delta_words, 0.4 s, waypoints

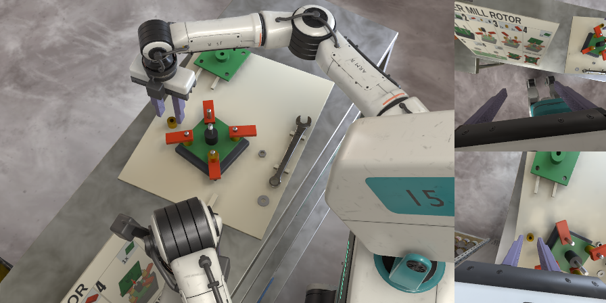R -161 1165 747, 0 100 0, 92 0 -39, 38. L -64 874 246, 0 100 0, 23 0 97, 128. Base. Camera 1221, -2 87 49, 100 3 0

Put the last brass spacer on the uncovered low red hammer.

R down 29 cw 1 L right 0 B500500500
